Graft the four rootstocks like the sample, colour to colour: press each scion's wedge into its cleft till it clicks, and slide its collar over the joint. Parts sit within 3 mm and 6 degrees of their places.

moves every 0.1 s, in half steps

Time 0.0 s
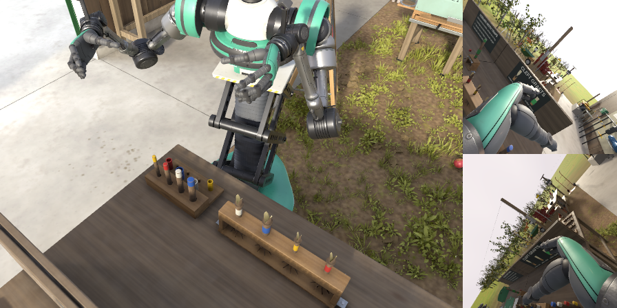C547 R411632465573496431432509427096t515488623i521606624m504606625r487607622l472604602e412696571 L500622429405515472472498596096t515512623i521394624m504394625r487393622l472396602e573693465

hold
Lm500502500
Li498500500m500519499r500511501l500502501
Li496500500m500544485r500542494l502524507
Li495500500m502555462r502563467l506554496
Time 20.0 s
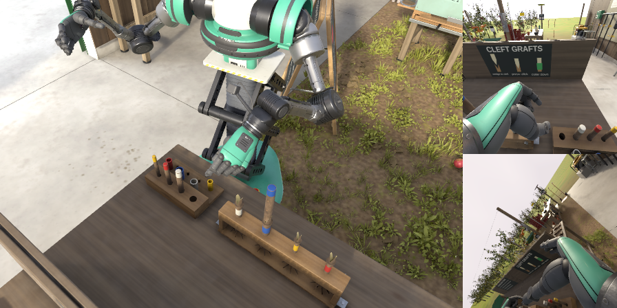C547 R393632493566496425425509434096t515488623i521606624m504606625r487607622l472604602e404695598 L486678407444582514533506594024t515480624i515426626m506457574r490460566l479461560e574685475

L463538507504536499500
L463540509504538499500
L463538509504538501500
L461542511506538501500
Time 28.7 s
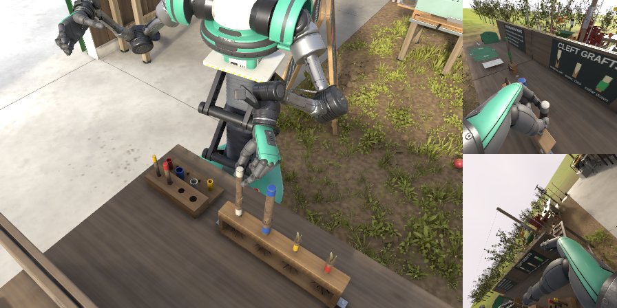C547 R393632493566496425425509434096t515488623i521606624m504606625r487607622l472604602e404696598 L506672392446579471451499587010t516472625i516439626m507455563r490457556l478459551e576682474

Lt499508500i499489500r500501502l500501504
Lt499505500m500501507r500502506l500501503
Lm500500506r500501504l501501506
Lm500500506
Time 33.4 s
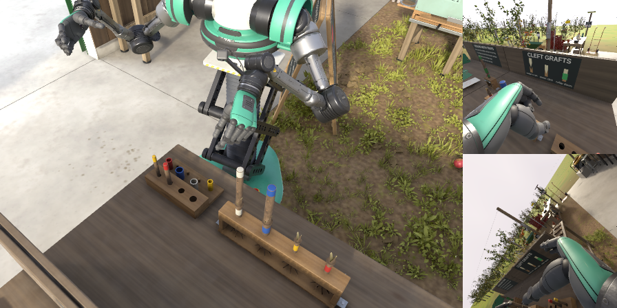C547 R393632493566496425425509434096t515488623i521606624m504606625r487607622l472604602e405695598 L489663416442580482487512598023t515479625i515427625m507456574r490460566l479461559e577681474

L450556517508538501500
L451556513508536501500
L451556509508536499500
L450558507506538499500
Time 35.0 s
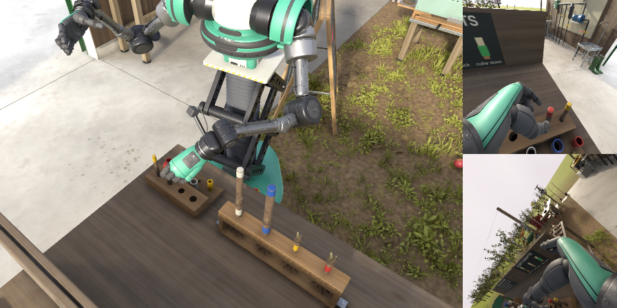C547 R393632493566496425425509434096t515488623i521606624m504606625r487607622l472604602e405695598 L454704427454579541562496578023t515479625i515427625m507456574r490460566l479461559e557690476

hold
hold
hold
L491510508t500496500i500502500
L482520515498502500500t500494500i500504500
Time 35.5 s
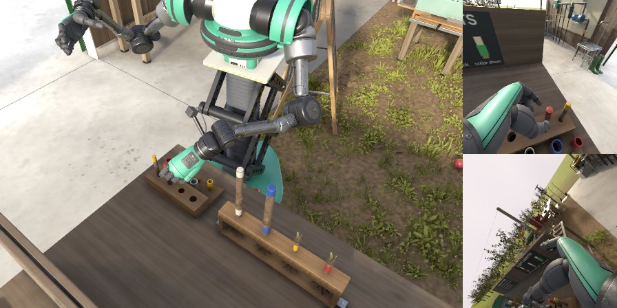C547 R393632493566496425425509434096t515488623i521606624m504606625r487607622l472604602e405695598 L453705428454579541563496578020t515477625i515428625m507456574r490460566l479461559e556691476

L480526516i500504500
L488526510t500495500i500504500
L495522507t500495500i500505500
L498518502t500495500
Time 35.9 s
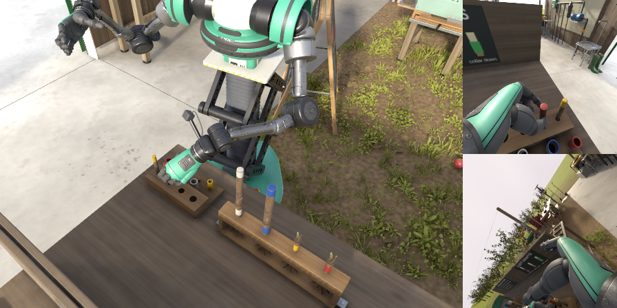C547 R393632493566496425425509434096t515488623i521606624m504606625r487607622l472604602e405695598 L450710430454579540563497578011t515471625i515433625m507456574r490460566l479461559e555693478

L500510500t500496500i500505500
Lt500495500i500505500
Lt500495500i500505500
Lt500495500i500505500
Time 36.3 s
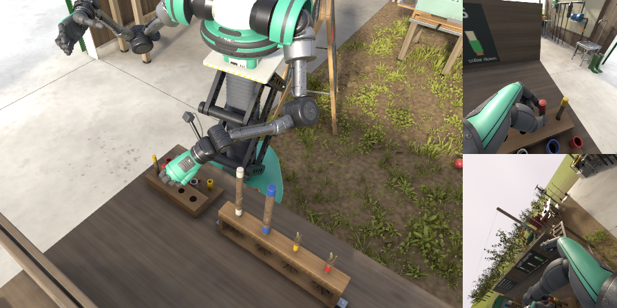C547 R393632493566496425425509434096t515488623i521606624m504606625r487607622l472604602e405695598 L450711430454579540563497578004t515466625i515438626m507456574r490460566l479461559e555693478

Lt500499500i500501500
Lt500495498i501505498
Lt501491497i502509497m500500497r500500497l500500497
Lt501488496i502511496l501500497
Lm500500497r500500497
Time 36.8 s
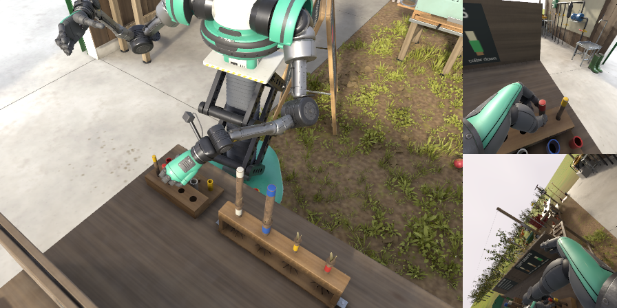C547 R393632493566496425425509434096t515488623i521606624m504606625r487607622l472604602e405695598 L450711430454579540563497578002t515465624i516439625m507456572r490460564l479461558e555693478

L500492500i501511496m500500497r500500497l501499498
L500482500i501511497m500500497l500500498
L500470500m500500497r500500497l500500498
L500460500m500500497r500500497l500500498
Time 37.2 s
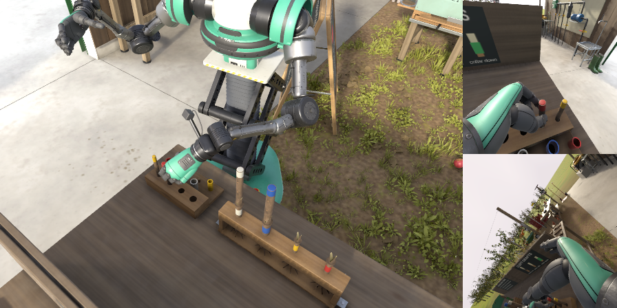C547 R393632493566496425425509434096t515488623i521606624m504606625r487607622l472604602e405695598 L450708430454579540563497578002t515465624i516440625m507456568r490460560l479460555e555692477

L500452498
L501444496m500500497r500499497l500499498
L508432488500492500500e504474479
L519422480500486500500m500500497l500499498
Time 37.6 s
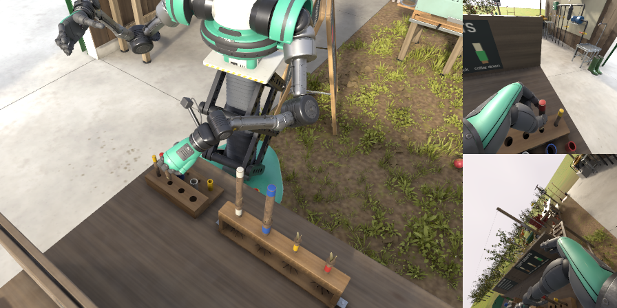C547 R393632493566496425425509434096t515488623i521606624m504606625r487607622l472604602e405696598 L450698429454579540563497578002t515465624i516440625m507456565r491459558l479460553e555688474

L535418465500480500500m500499498r499499499
L546418451500476500500
L555426444500474500500
L559430441500472500500r500498499l500499500
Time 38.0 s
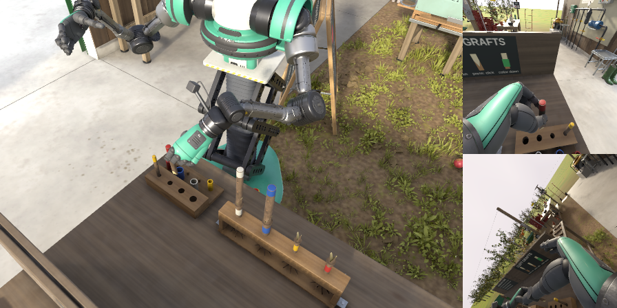C547 R393632493566496425425509434096t515488623i521606624m504606625r487607622l472604602e404696598 L460679419447579531547497588003t515465624i516440625m507455563r490458556l478459551e558682470

L560434439500470498500
L562438436498468498500
L564442436498466500500
L568446435498464500500
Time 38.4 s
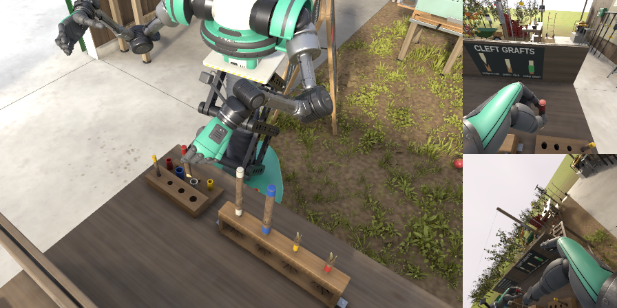C547 R393632493566496425425509434096t515488623i521606624m504606625r487607622l472604602e404696598 L473666405441579517526498597003t515465624i516440625m507455563r490457556l478458551e562676467

L570448435500464500500
L572450434500464498500
L572454436498464498500
L574458438498462498500
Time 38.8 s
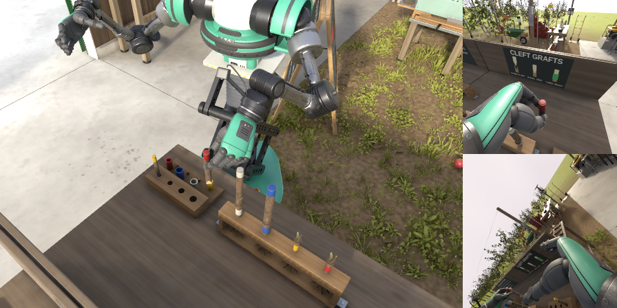C547 R393632493566496425425509434096t515488623i521606624m504606625r487607622l472604602e404696598 L488656391439579501499498600003t515465624i516440625m507455563r490457556l478458551e565669465

L576464438498462500500
L581468439498462500500e517470495
L585474440498462500500
L587480442498462498500
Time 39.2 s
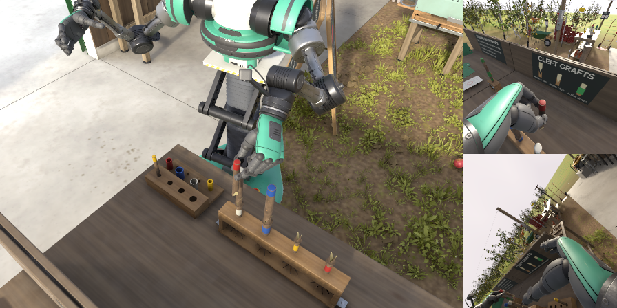C547 R393632493566496425425509434096t515488623i521606624m504606625r487607622l472604602e405695598 L505649377441579484472499596003t515465624i516440625m507455563r490457556l478458551e568663464

L590490445500464498500
L591496449498464500500
L593506453498466500500
L594516455498466498500
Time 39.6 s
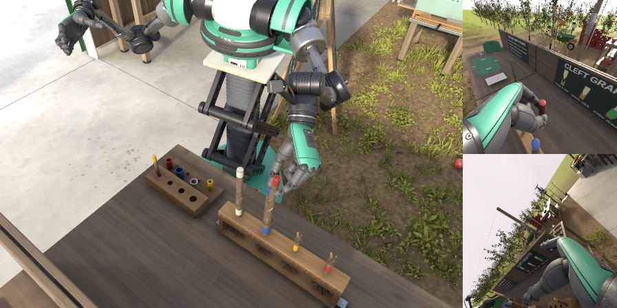C547 R393632493566496425425509434096t515488623i521606624m504606625r487607622l472604602e405695598 L522648367446579470451499587003t515465624i516440625m507455563r490457556l478458551e571660464

L596524459500468498500
L595530463500470500500
L589536466498472500500e526502508
L584540469498474498500
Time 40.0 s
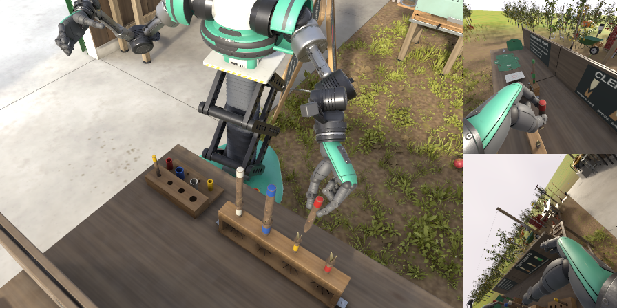C547 R393632493566496425425509434096t515488623i521606624m504606625r487607622l472604602e405696598 L543653358454579459432499574003t515465624i516440625m507455563r490457556l478458551e576660465

L573540475498478498500
L560538481500484500500
L540532487500490500500
L527524491500492500500
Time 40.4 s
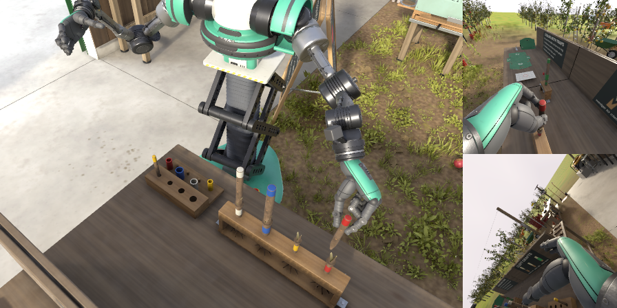C547 R393632493566496425425509434096t515488623i521606624m504606625r487607622l472604602e404696598 L557662353461579453423500564003t515465624i516440625m507455563r490457556l478458551e578662466

L511514496
hold
hold
hold
hold
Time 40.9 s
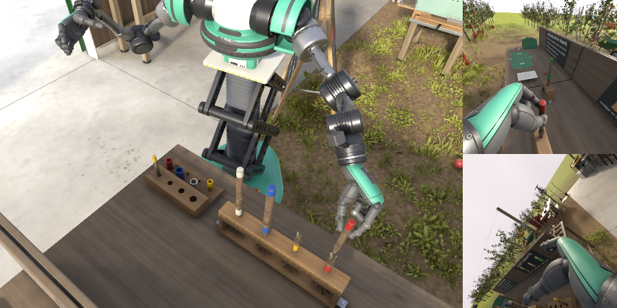C547 R393632493566496425425509434096t515488623i521606624m504606625r487607622l472604602e404696598 L560664352462579452421500562003t515465624i516440625m507455563r490457556l478458551e579662466

L498504502497506496500
L496508501495512495500
L494510501495516493500
L494510501495514493500
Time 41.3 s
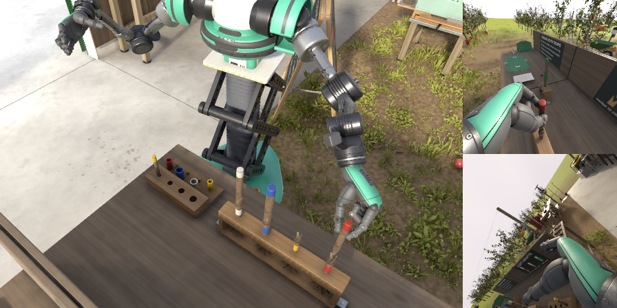C547 R393632493566496425425509434096t515488623i521606624m504606625r487607622l472604602e404696598 L559666352461579452427505568003t515465624i516440625m507455563r490457556l478458551e581664468

L496516501495508497500
L498520500498504500500
L500520502
L502518502
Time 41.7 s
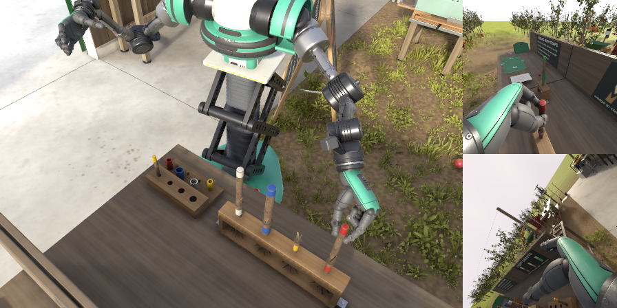C547 R393632493566496425425509434096t515488623i521606624m504606625r487607622l472604602e404696598 L558670352461579452429507570003t515465624i516440625m507455563r490457556l478458551e582666469

L500514500
L500510500
hold
hold
hold
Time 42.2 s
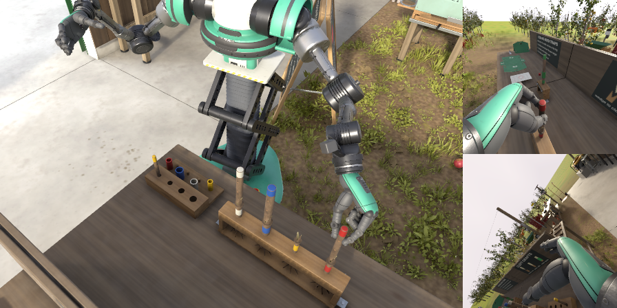C547 R393632493566496425425509434096t515488623i521606624m504606625r487607622l472604602e404696598 L558672352461578452429507570003t515465624i516440625m507455563r490457556l478458551e583667470

Lt501494498i501506498
Lt499500500i500501500
Lt500501500i500499500
Lt500501500i500498500
Lt500502500i500498500
Lt500503500i500497500
Lt500509500i499492500m500502503r500502504l501502502
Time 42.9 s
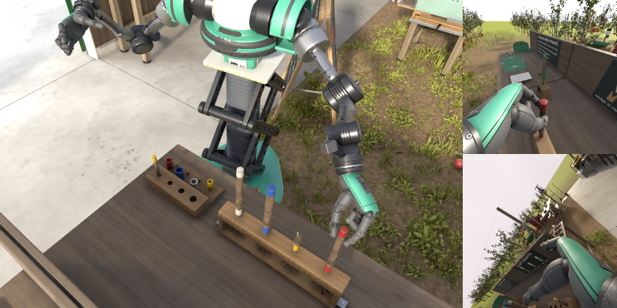C547 R393632493566496425425509434096t515488623i521606624m504606625r487607622l472604602e404696598 L558672352461579452429507570007t515468625i515437626m507455563r490457556l478458551e583667470

Lt500509500m500501503l500501503
Li500495500m499501507r500502507l501502505
Lm499500506r500500504l500501504
Lm499500506r500500504
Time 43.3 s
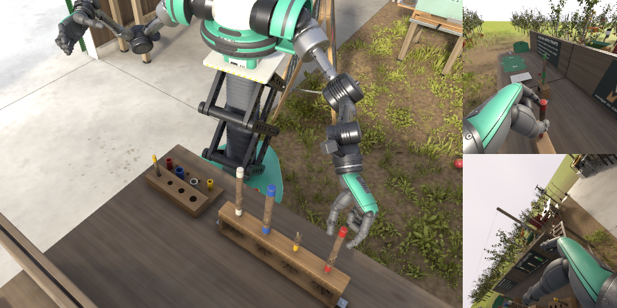C547 R393632493566496425425509434096t515488623i521606624m504606625r487607622l472604602e404696598 L558672352461579452429507570019t515477625i515429626m506456570r490459562l478460556e583667470

Lm500501503l500500502
L500494502m500500502r500500502
L503484506m500500502r500500502l500500502
L505470505500500498500
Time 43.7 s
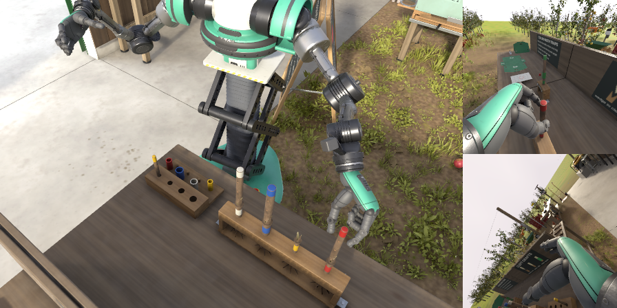C547 R393632493566496425425509434096t515488623i521606624m504606625r487607622l472604602e404696598 L559670353461579452429507570019t515477625i515429626m506457573r490459565l478460558e583667470

L503458506r500501501
L497452505497500496500l501500501
L489450506492500491500
L479460510490500490500e504490499
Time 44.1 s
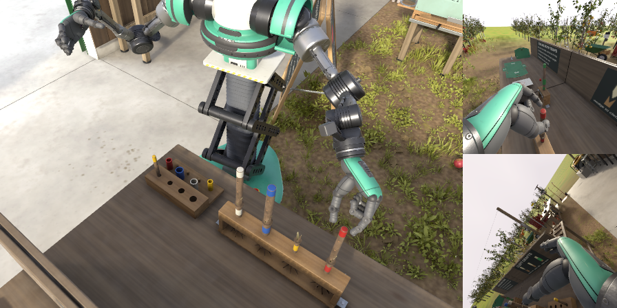C547 R393632493566496425425509434096t515488623i521606624m504606625r487607622l472604602e404696598 L558660354464579450429513569019t515477625i515429626m506457574r490460566l479461560e582664469

L476478516492500489500
L480494516495500493500
L492502510497500496500
L496504503
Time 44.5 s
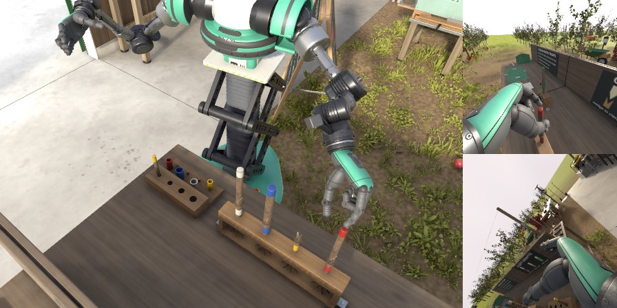C547 R393632493566496425425509434096t515488623i521606624m504606625r487607622l472604602e405695598 L555659356468578447430518569019t515477625i515429626m506457574r490460566l479461560e584664469

hold
hold
hold
L500506500
L500514500
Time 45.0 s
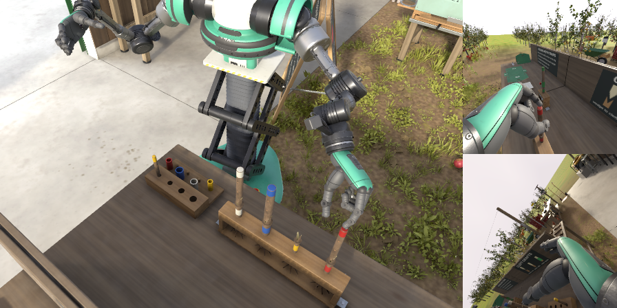C547 R393632493566496425425509434096t515488623i521606624m504606625r487607622l472604602e405695598 L554660356468578447430518569019t515477625i515429626m506457574r490460566l479461560e584665470

L500516500
L502514500
L502516498
L500520498500500500500
